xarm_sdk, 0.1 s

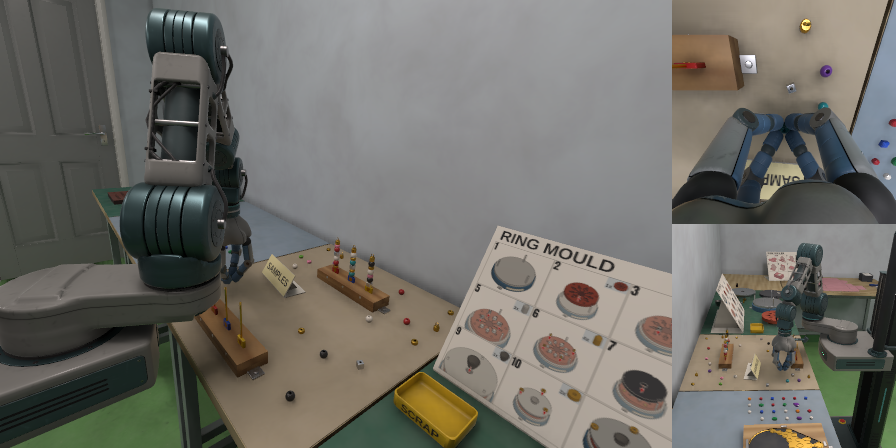R 378 158 49, 0 0 -100, 71 71 0, 11, tips 0 -14 157, 15 0 157, 0 16 157, -15 0 157. Base. Camera 79 -560 442, 64 71 -31, 76 -65 7
arm.set_servo_cartesian([378.0, 157.9, 48.6, 179.9, 0.0, 135.1])
arm.set_gripper_position(60)
arm.move_thumb(0.0, -14.3, 157.1)
arm.move_index(15.1, 0.0, 157.4)
arm.move_middle(0.0, 15.9, 157.4)
arm.move_ring(-15.1, 0.0, 157.4)
base.move(0.0, 0.0, 0.0)

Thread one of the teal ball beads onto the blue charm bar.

arm.set_servo_cartesian([366.1, 126.6, 74.6, 180.0, 0.0, 135.1])
arm.set_gripper_position(0)
arm.move_thumb(0.0, -10.7, 155.3)
arm.move_index(8.9, 0.0, 154.3)
arm.move_middle(0.0, 9.8, 154.4)
arm.move_ring(-8.8, 0.0, 154.3)
